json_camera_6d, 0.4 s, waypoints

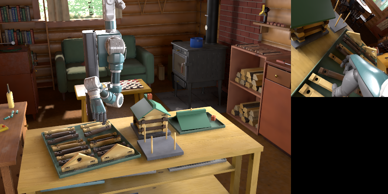R -255 138 1817, -8 86 51, 45 49 -75, 37, tips 16 10 119, 16 81 114, 6 44 75, -10 40 66, -21 39 59. Base. Camera 810, -2 -94 -34
{"arm": {"position": [-0.255, 0.138, 1.817], "rotation": [0.888, -0.173, 0.426, 0.453, 0.487, -0.747], "gripper": 0.037, "thumb": [0.016, 0.010, 0.119], "index": [0.016, 0.081, 0.114], "middle": [0.006, 0.044, 0.075], "ring": [-0.010, 0.040, 0.066], "little": [-0.021, 0.039, 0.059]}, "base": [0.000, 0.000, 0.000]}

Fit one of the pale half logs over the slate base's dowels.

{"arm": {"position": [-0.234, 0.174, 1.766], "rotation": [0.887, -0.175, 0.427, 0.461, 0.316, -0.829], "gripper": 0.016, "thumb": [0.017, 0.026, 0.106], "index": [0.017, 0.070, 0.108], "middle": [0.007, 0.044, 0.074], "ring": [-0.010, 0.040, 0.067], "little": [-0.022, 0.039, 0.059]}, "base": [0.000, 0.000, 0.000]}
